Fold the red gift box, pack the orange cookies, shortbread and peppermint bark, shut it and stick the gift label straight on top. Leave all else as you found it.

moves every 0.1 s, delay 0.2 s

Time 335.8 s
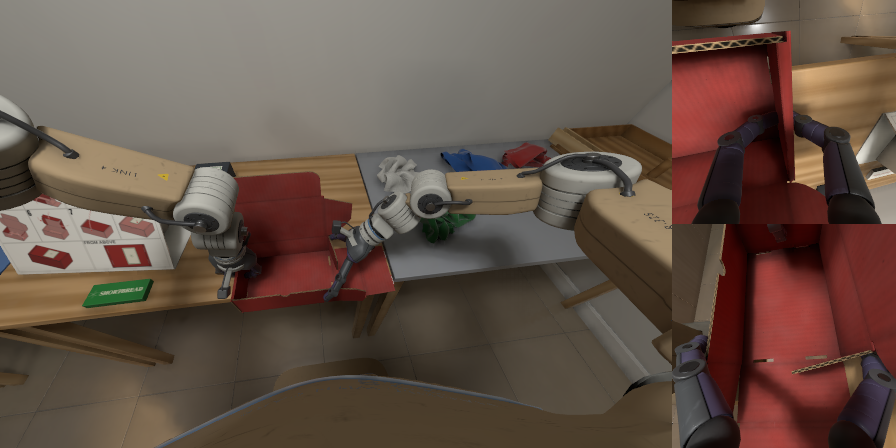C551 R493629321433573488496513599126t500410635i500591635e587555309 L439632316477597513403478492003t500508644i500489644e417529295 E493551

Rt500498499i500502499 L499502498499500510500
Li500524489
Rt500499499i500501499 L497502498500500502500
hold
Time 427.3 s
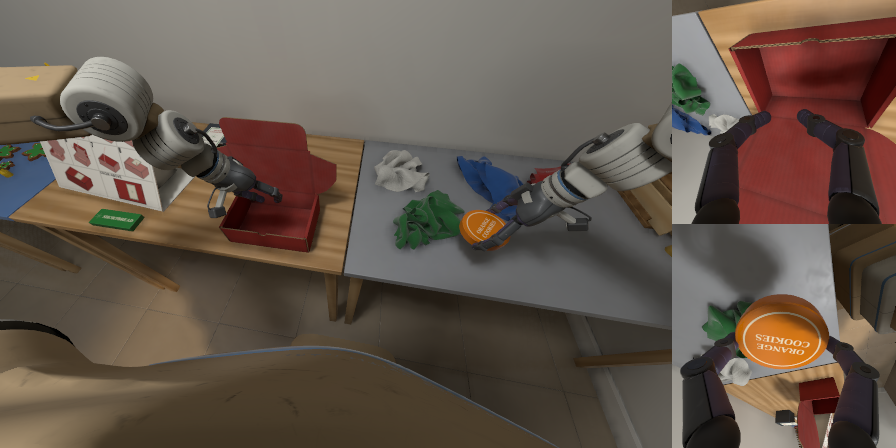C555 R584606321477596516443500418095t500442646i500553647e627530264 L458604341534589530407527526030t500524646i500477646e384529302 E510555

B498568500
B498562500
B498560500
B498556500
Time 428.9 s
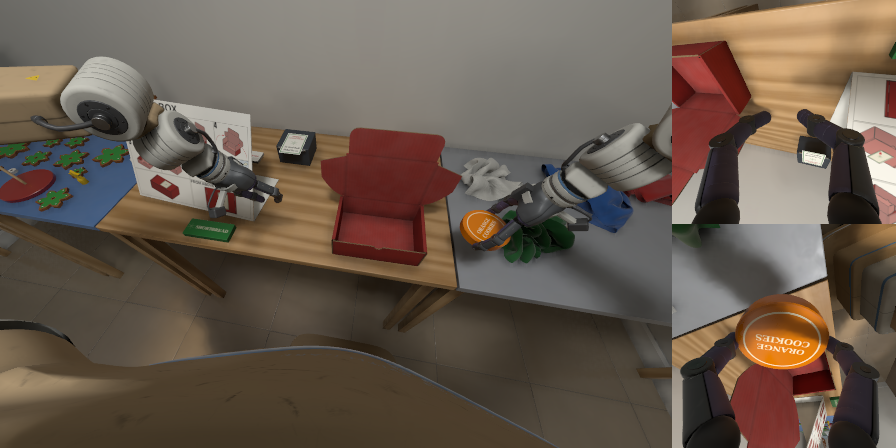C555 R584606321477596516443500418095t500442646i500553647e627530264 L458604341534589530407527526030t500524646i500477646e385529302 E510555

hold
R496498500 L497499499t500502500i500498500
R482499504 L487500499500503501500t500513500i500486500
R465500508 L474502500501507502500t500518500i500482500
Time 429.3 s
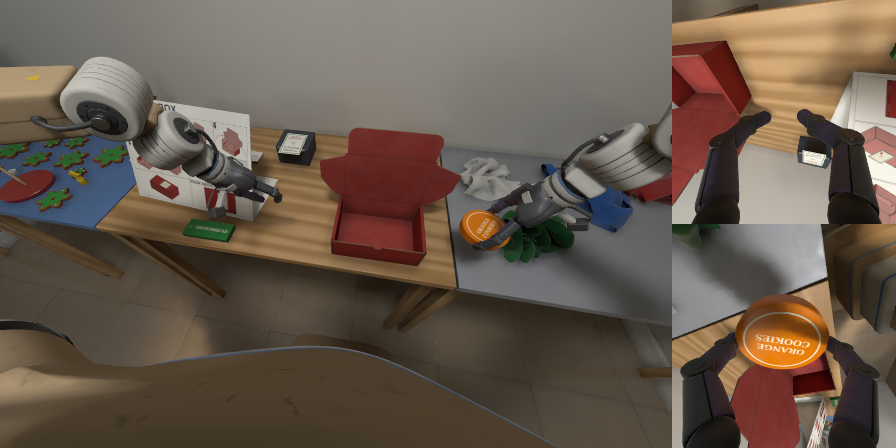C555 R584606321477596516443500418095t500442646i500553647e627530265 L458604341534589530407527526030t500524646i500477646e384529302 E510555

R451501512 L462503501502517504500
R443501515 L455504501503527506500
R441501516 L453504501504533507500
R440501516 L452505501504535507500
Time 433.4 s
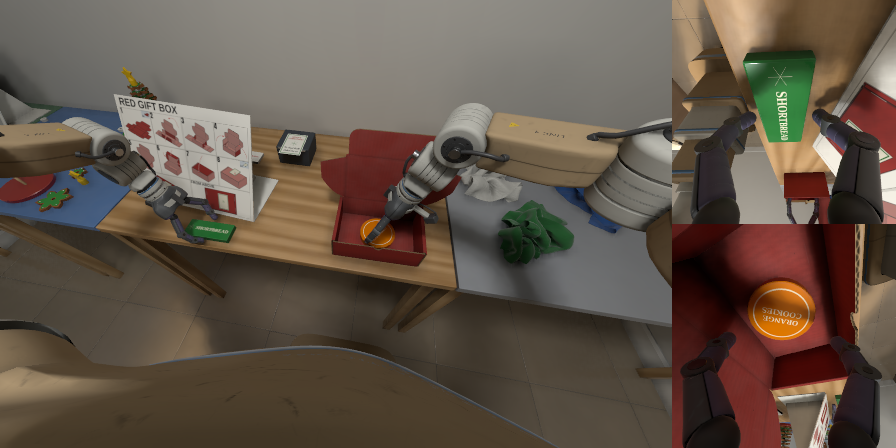C555 R530621337477596517443501418113t500435646i500564647e585539292 L404639343539592493517501598065t500541646i500460646e382543299 E510555

R542465480496536510500i500488500e552483477 Lt500487497i500522495
R548471477495541513500t500508500i500488500e554489470 Lt500478493i500534489
R549474476495542514500t500505500i500488500 L500496499t500476493i500535488
R551474476494542515500t500504500i500495500e552497459 L500485499t500474492i500536487
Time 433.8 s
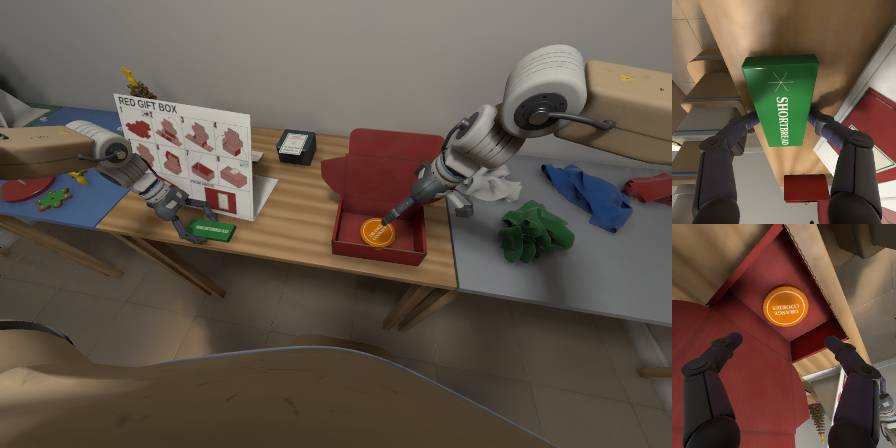C555 R541602332475594522419493442093t500445646i500555647e602529286 L404639343539592493517500598051t500534646i500466646e382543300 E510555

R551474476494541516500t500506500i500495500e547491453 L501470499
R551473479494541518500t500507500i500496500e544494448 L505454499
R550473483493540519500t500499500i500495500e536498449 L511446498
R551470494493541520500t500507500i500483498 L529450497
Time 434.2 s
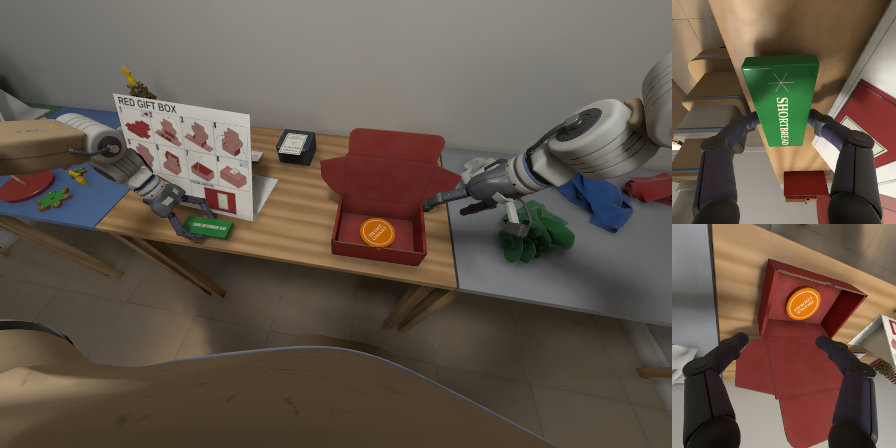C555 R561591323472590532404471496078t500451646i500546647e623526269 L404634343539592493517500599049t500533646i500467646e380540298 E510555

R549469505493539520500t500502500i500499500 L546465497
R548468514492539522500 L559479497
R545469519492537522500t500501500 L563488497e515495515
R545468520492537523500i500504500 L565492496e519496518
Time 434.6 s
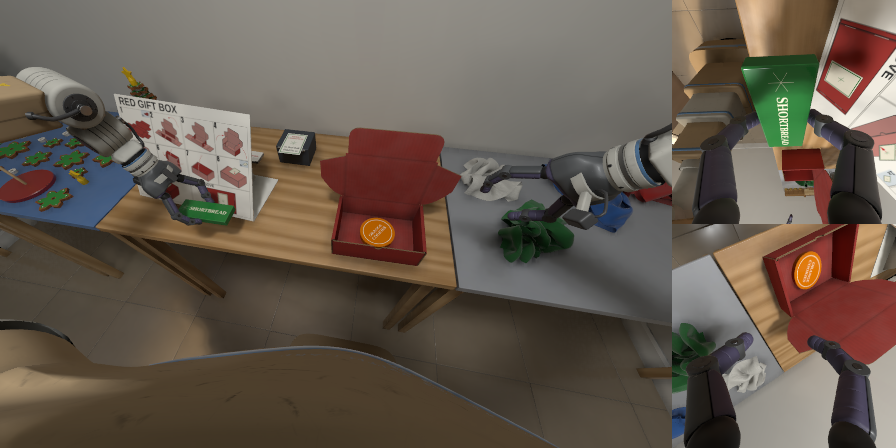C555 R581580321468585542429450549061t500457646i500534646e635526250 L414616343538592494517500599049t500533646i500467646e378532296 E510555

R545467520493537524500 L565492496e524497520
R542469518493536525500 L564493496e527500522
R537472516492534525500 L564492497e534500523
R530477514492534526500 L564493497e538499523
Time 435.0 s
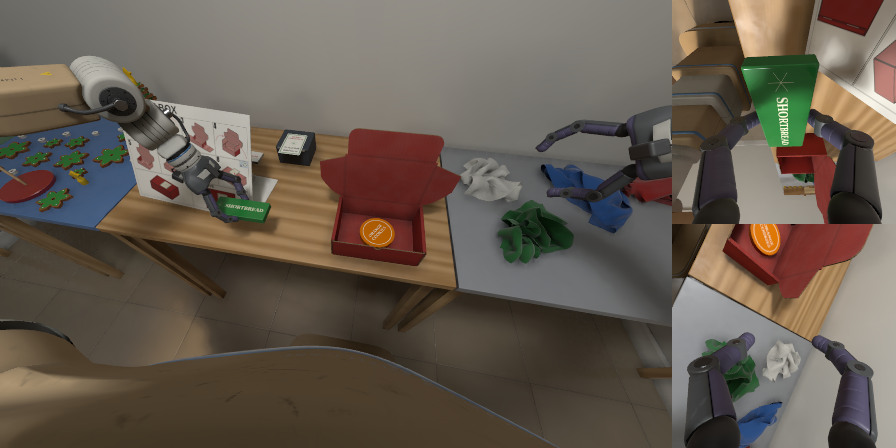C555 R599567330465579550483442580068t500457646i500542647e637525244 L440612342538592493517500599049t500533646i500467646e385530302 E510555

R523482511492531525500 L564494496
R513489505495520516500 L563494496
R504494501 L565494496
L563496495
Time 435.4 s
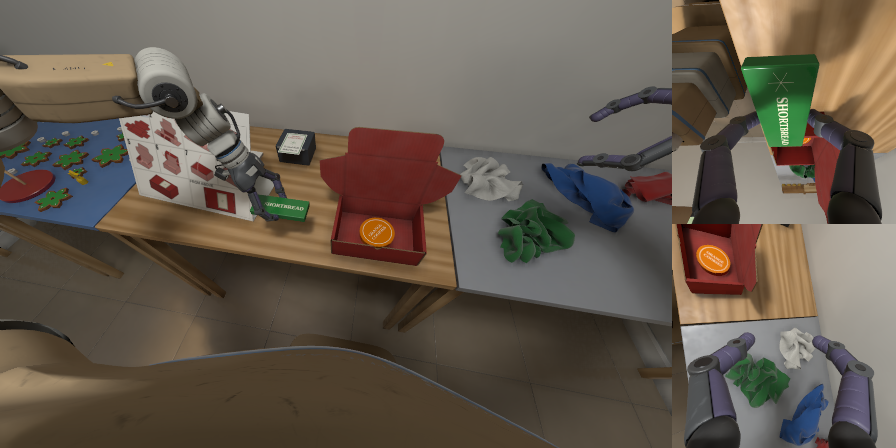C555 R612557336462572558541457580068t500457646i500542647e636524244 L466610341538592493517501599049t500533646i500467646e399529311 E510555

L563498495
R498499499500500500500 L562499495
L562500495
L561499495
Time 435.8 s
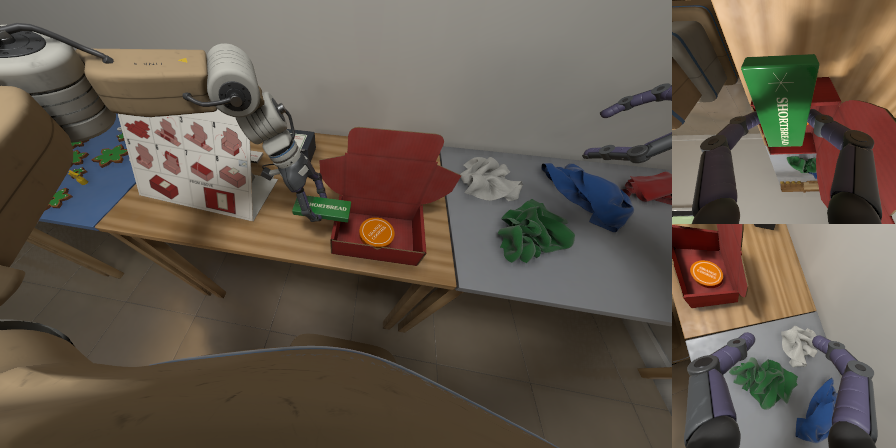C555 R613556337462571560549461578068t500457646i500542647e636524244 L493609340538592493517501598049t500533646i500467646e420530318 E510555

L556499495
R498498498 L547499496
L534499497
L518498498
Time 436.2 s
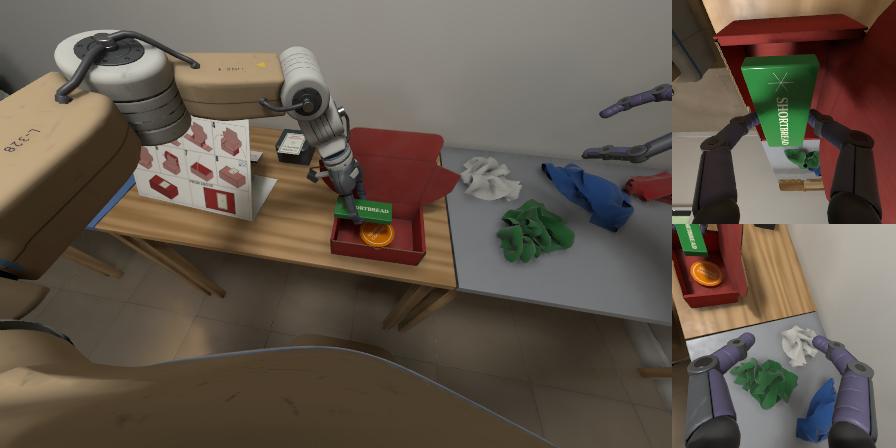C555 R613556337462571559550461578068t500457646i500542647e636524244 L518609338538592492517501598049t500533646i500467646e444531317 E510555

R498498499
hold
hold
hold
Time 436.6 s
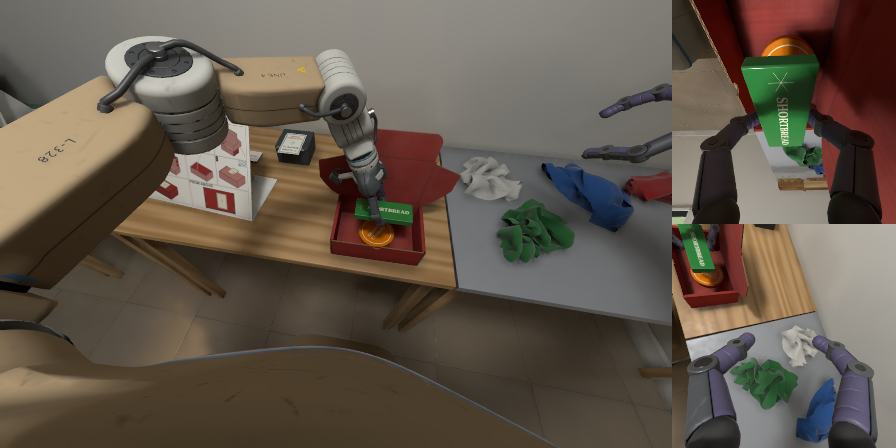C555 R613556337462571559550461578068t500457646i500542647e636524244 L528609337538592493517500598049t500533646i500467646e454532314 E510555

hold
R498499499
R497499499 L496499499
hold
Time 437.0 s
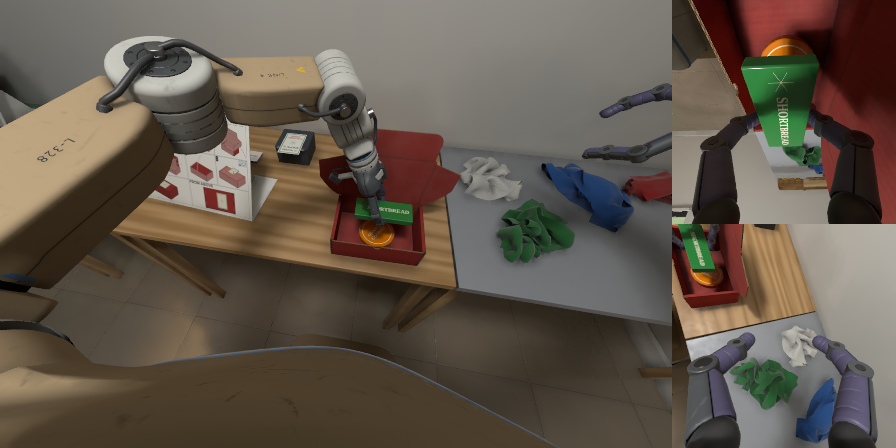C555 R613556337462571559550461578068t500457646i500542647e636524244 L528609337538592493517500599049t500533646i500467646e454532314 E510555

hold
R498498498
hold
L498503499
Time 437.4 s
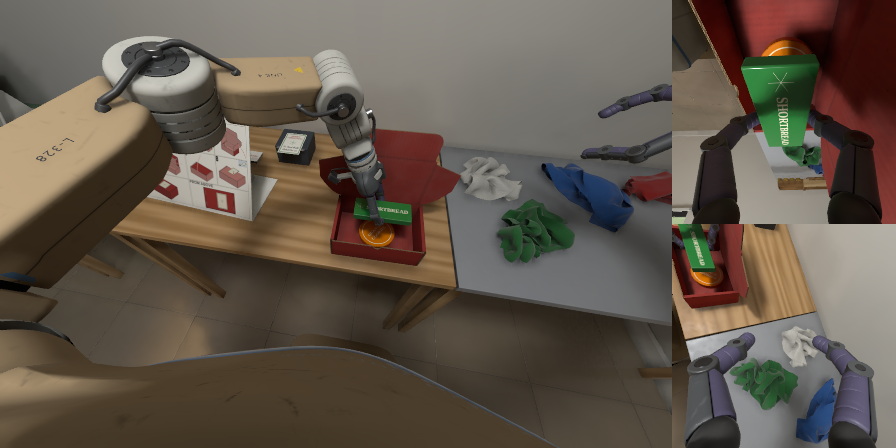C555 R613556337462571559550461578068t500457646i500542647e636524244 L527609337538592493517500599049t500533646i500467646e453532315 E510555

R498498499 L498515502
L498527505500501500500
L499534505
L499536503
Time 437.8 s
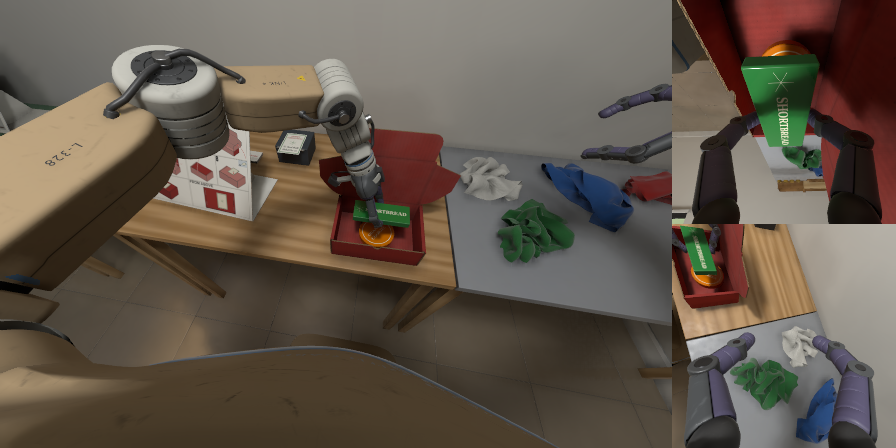C555 R613556337462571559550461578068t500457646i500542647e636524244 L527614338538592493517500598049t500533646i500467646e454534315 E510555

L499534501
L498526500
L498520499
L498513499
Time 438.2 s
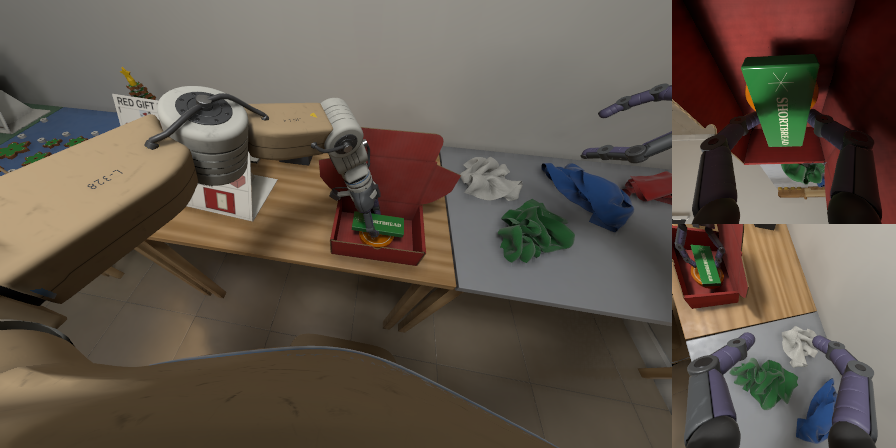C555 R612556337462571559550461578068t500457646i500542647e636524244 L527628340538592492518501598049t500533646i500467646e458543312 E510555

hold
L498501499t500483496i500525493
Lt500496499i500506499
Lt500502500i500499500
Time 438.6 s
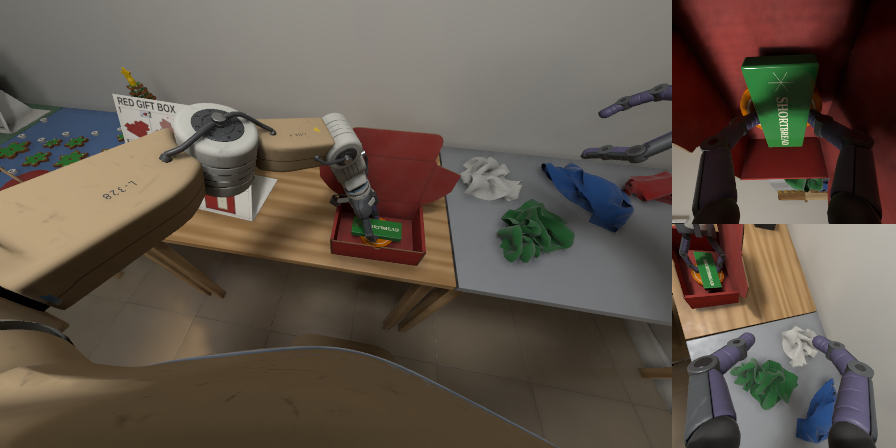C555 R612556337462571559550461578068t500457646i500542647e636524244 L527633340538592493518500598049t500533645i500467646e460547311 E510555

L498500498t500504500i500497500
Lt500506500i500494500
Lt500506501i500493501
Lt500506501i500492501
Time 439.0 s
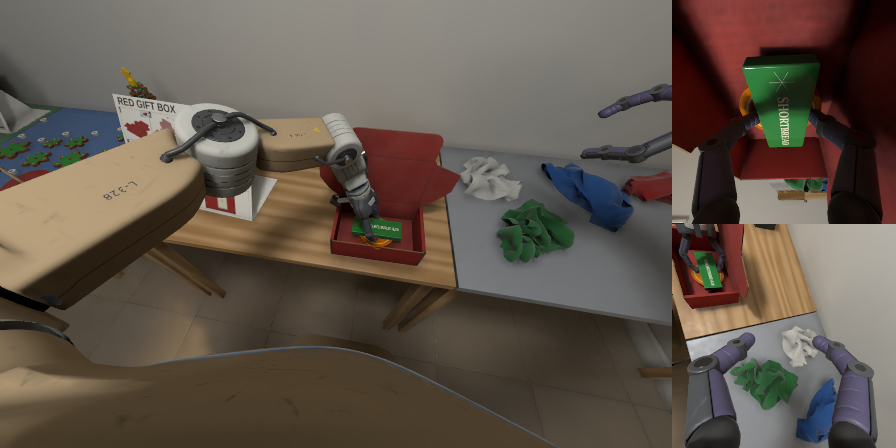C555 R613556337462571559550461578068t500457646i500542647e636524245 L527633340538592493518500598054t500536645i500465646e460547311 E510555

Li500492501
Lt500504500
Li500494501
hold
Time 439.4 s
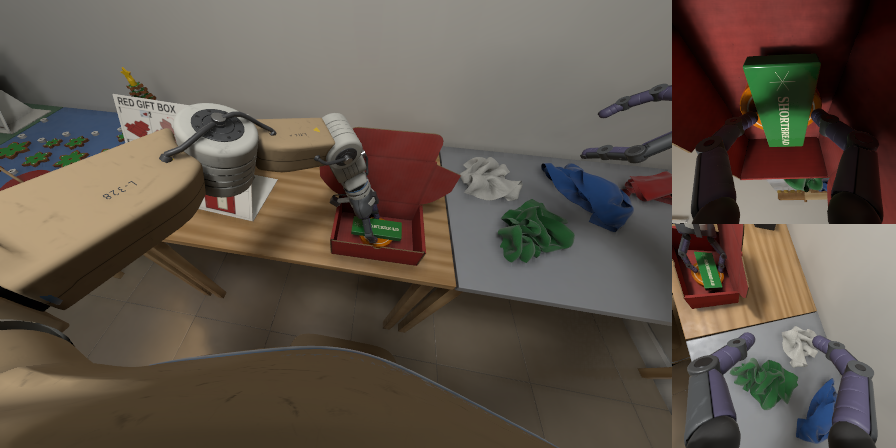C555 R613556337462571559550461578068t500457646i500542647e636524245 L527633340538592493518500598064t500541646i500460646e460547311 E510555

hold
hold
L498483498t500501500
L497464497
L495447496t500499500i500501500
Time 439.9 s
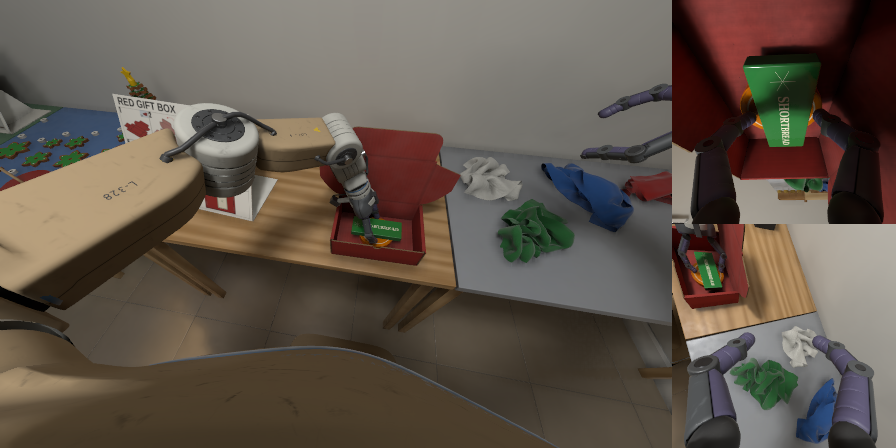C555 R612556337462571559550461578068t500457646i500542647e636524245 L527633340538592492518501598067t500543646i500459647e460547311 E510555

L490444494499498500500t500498500i500503500e482462508
L474452495497485500500
L457465496495471501500t500495500i500505500
L443480498494462500500t500488500i500511500
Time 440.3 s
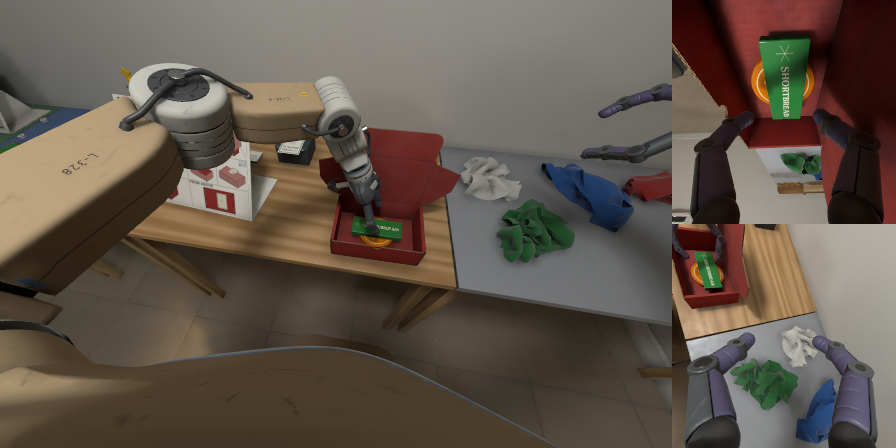C555 R612556337462571559550461578068t500457646i500542647e636524244 L526616339538592493517500599069t500542646i500457647e453535315 E510555

L438489498493459499500t500488500i500512500
L437495498493459498500t500488500i500512500
L437495499492458497500t500498499i500503499
L442496499493458495500t500492498i500512497
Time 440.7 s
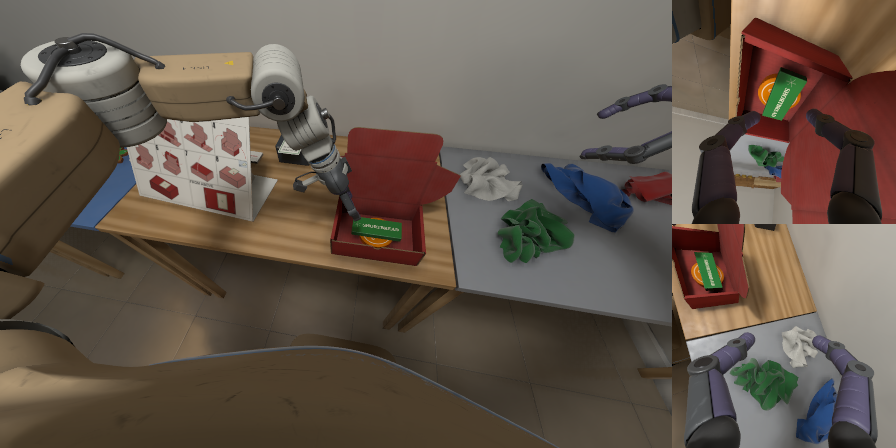C555 R612556337462571559549461578068t500457646i500542647e636525244 L506606339539592506470507595050t500532646i500466647e428533319 E510555

L445496499493458493500t500496500i500506500e451505485
L453497498493458492500t500492498i500512497e457504484
L464497498494462492500t500499501i500501501e471502487
L479498499496475494500t500493498i500511497
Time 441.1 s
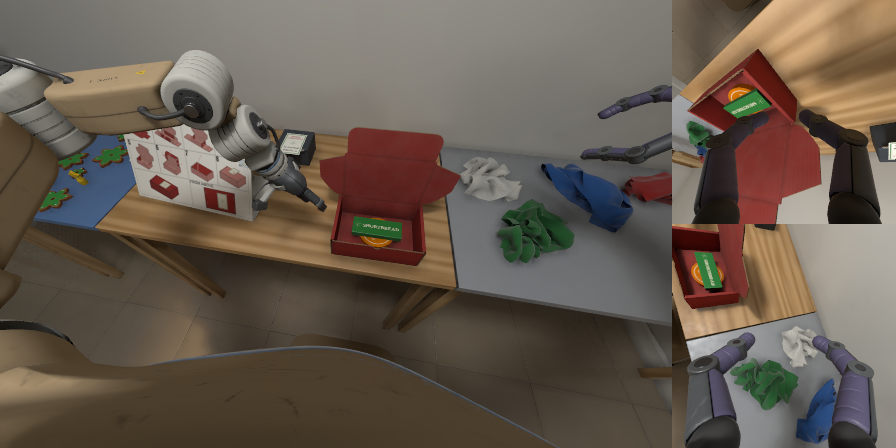C555 R613556337462571559550461578068t500457646i500542647e636525244 L482605339538590521422518560031t500524645i500476646e404536314 E510555

L492499499t500502501i500497501
L499499499t500502501i500497501
hold
hold
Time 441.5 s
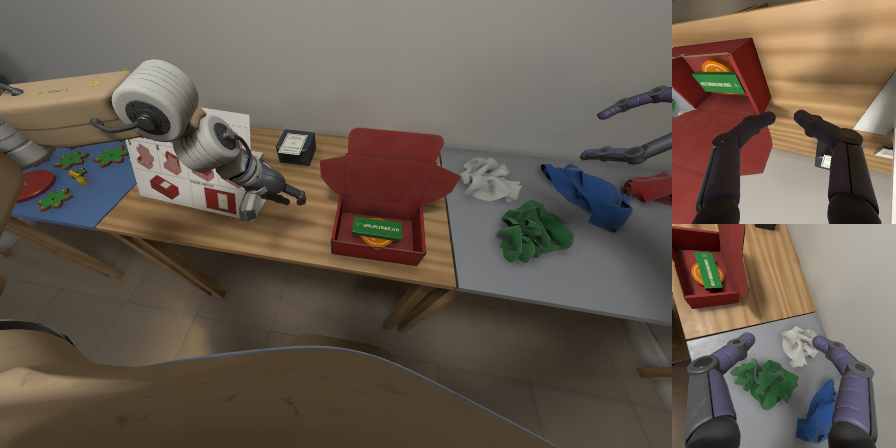C555 R613557337462571559550461578068t500457646i500542647e637525244 L473604340536589529408528528019t500519644i500483645e396537310 E510555

hold
B501502502
B505508509
B511516519
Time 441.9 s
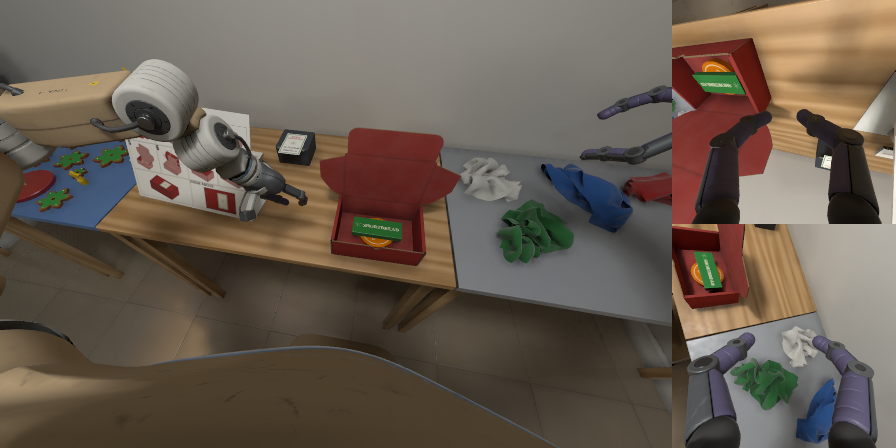C555 R613557337462571559550461578068t500457646i500542647e636525244 L473604340536589529408528528028t500523646i500478646e395537310 E510555

B516524530
B522532541
B526539549
B530547557
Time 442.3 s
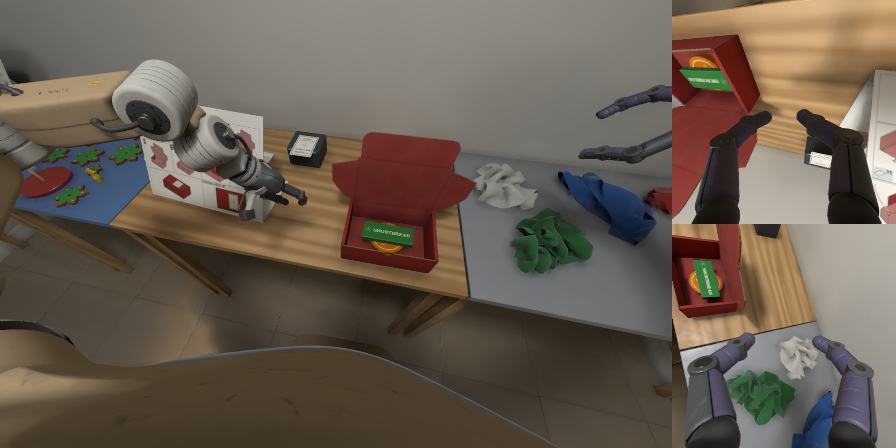C555 R612557337462571560550461578068t500457646i500542647e635525246 L472604340536589529408528528029t500523646i500478646e394537311 E510555

B533552564
B536556569
B537560573
B538561574
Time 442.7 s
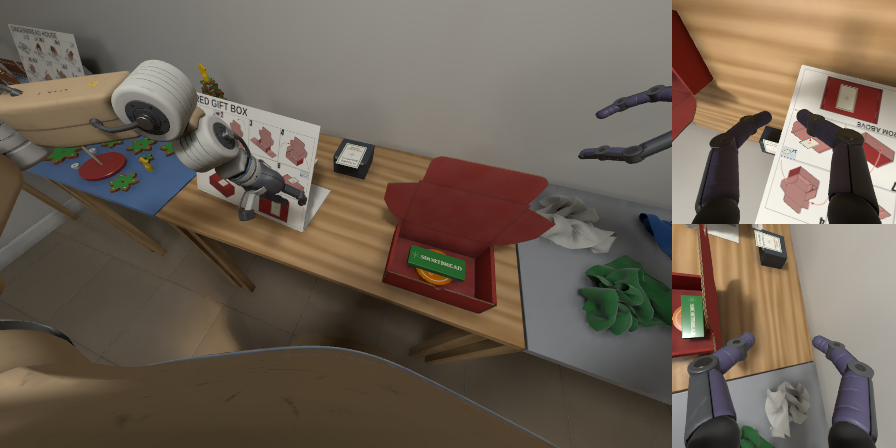C555 R612557337462571559549461578068t500457646i500542647e636525245 L472604340536589529408528528029t500523646i500478646e394537310 E510555

B538562575
B538561574
B537559572
B535555568
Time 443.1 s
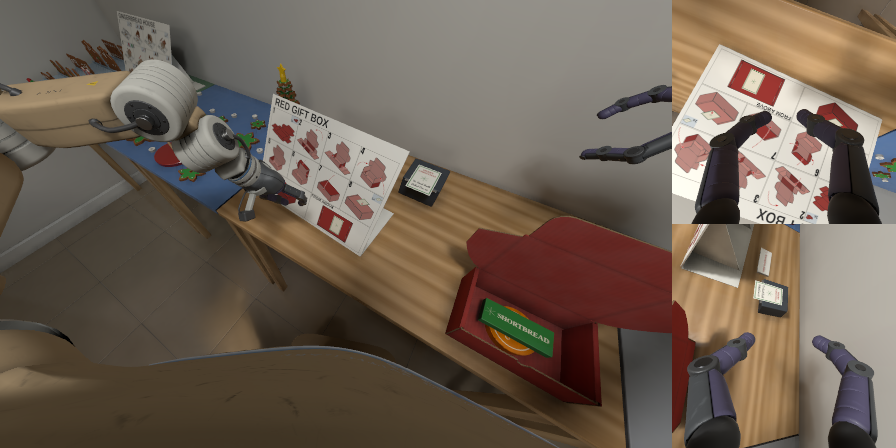C555 R613557337462571559549461578068t500457646i500542647e636525244 L473604339536589529408528528029t500523646i500478646e395537310 E510555

B532551562
B527543553
B523536545
B519529536
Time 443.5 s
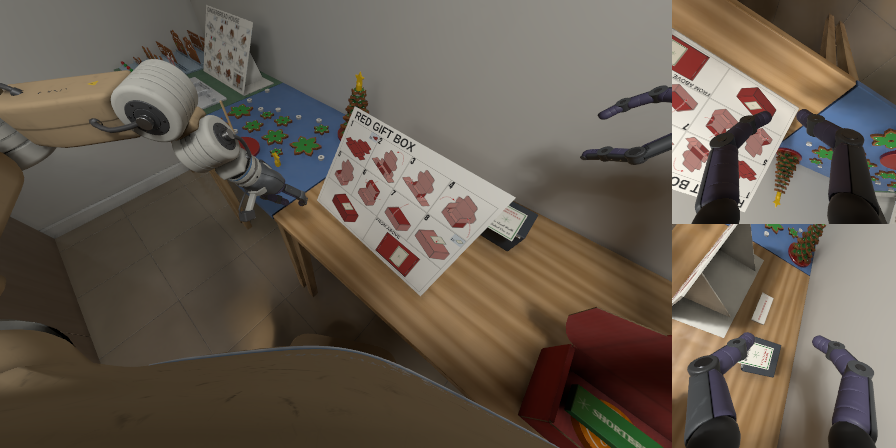C556 R613557336462571559549462578068t500457646i500542647e637525243 L473604339536589529408528528029t500523646i500478646e396537309 E510555

B514521526
B508512515
hold
hold
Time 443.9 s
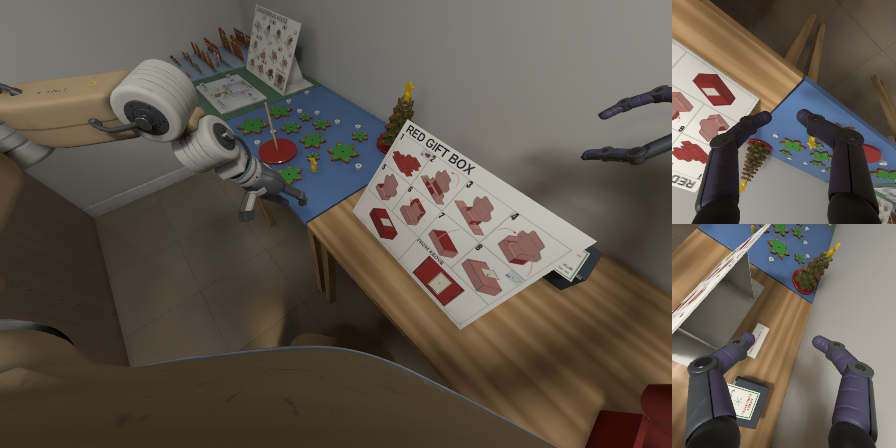C555 R613556336462571559549461578068t500457646i500542647e637525243 L473604339536589529408528528029t500523646i500478646e396537309 E510555

hold
hold
hold
hold
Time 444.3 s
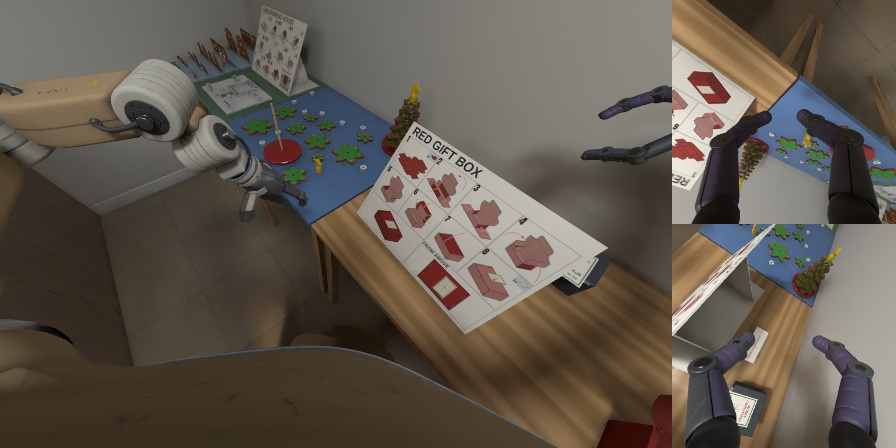C555 R613557337462571560550461578068t500457646i500542647e636525244 L473604339536589529408528528029t500523646i500478646e395537310 E510555

hold
hold
hold
hold
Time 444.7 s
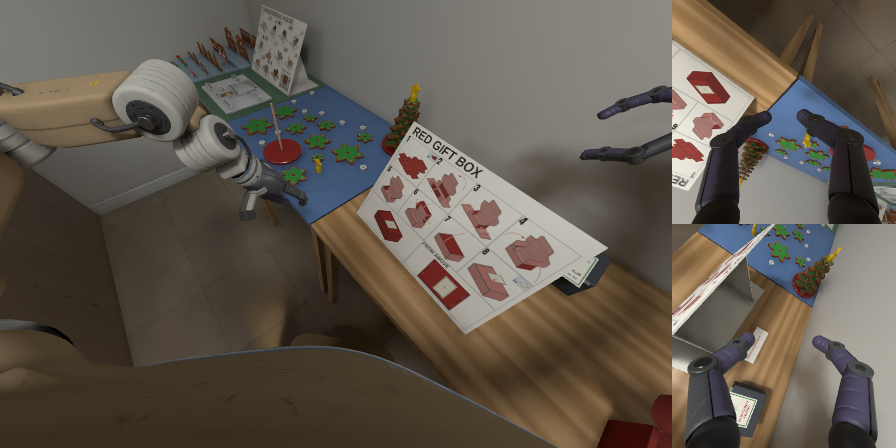C555 R613557337462571559550461578068t500457646i500542647e636525244 L473604340536589529408528528029t500523646i500478646e396537310 E510555

R500518499495507504500
R502538499489514509500
R504553499486519512500
R504557499485520512500
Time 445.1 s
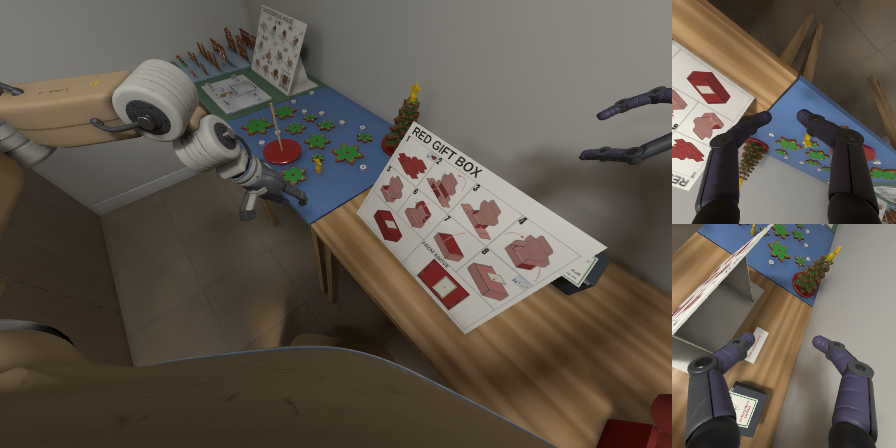C555 R613559337463572559553464577068t500457646i500542647e637526244 L473604340536589529408528528029t500523646i500478646e396537310 E510555

R501560501486518511500
R498559503489515509500
R495559507493510506500
R492559509496506504500e494522515
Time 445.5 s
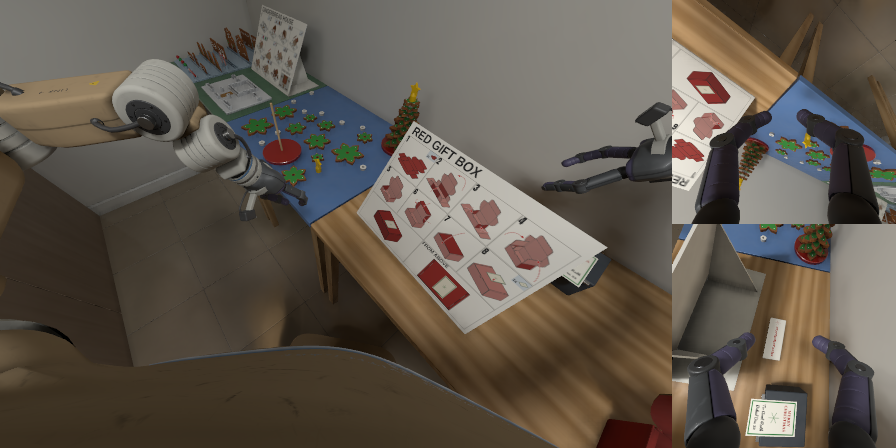C555 R615583337465577553575490565068t500457646i500542647e637534246 L473604340536589529408528528029t500523646i500478646e395537310 E510555

R490557512e491521516
R488555513500501500500
R489547512
R490538509
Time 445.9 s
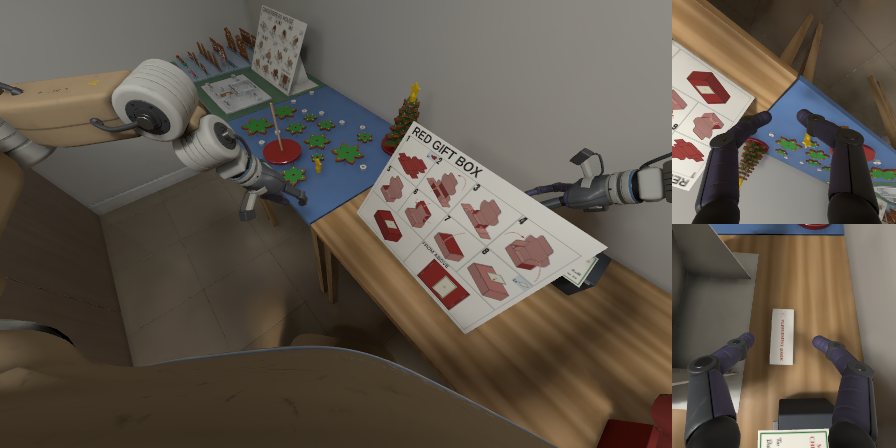C555 R612608341464579550582501557068t500457646i500542647e634543251 L473604340536589529408528528029t500523646i500478646e395537310 E510555

R494520505
R497506501
hold
hold
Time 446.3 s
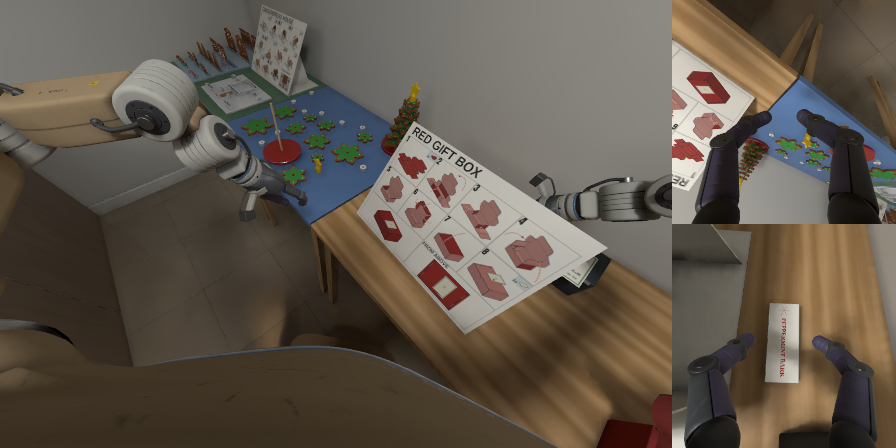C555 R609624345465579550582501557068t500457646i500542647e630551256 L473604339536589529408528528029t500523646i500478646e396537310 E510555

hold
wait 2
R499497500
hold
R499498499
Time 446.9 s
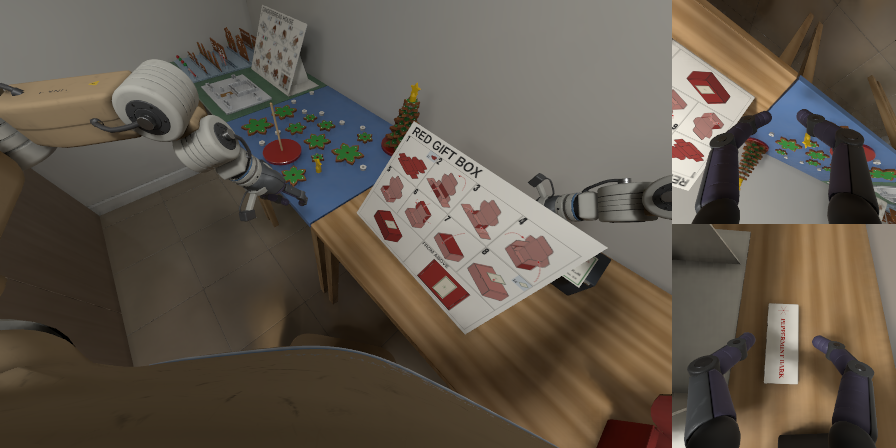C555 R609624345465579551582500557068t500457646i500542647e631551256 L473604339536589529408528528029t500523646i500478646e396537310 E510555

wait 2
R499510499
R499523499
R498530499
R498527499
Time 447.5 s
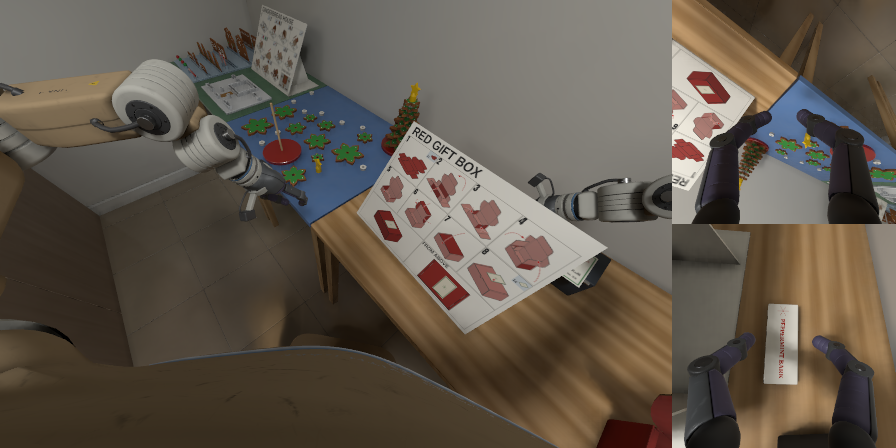C555 R609625345465579551582500557068t500457646i500542647e630552257 L473604339536589529408528528029t500523646i500478646e396537310 E510555

R498521499
R499516498t500506500i500494500
R499508498t500512500i500488500
Rt500512500i500488500
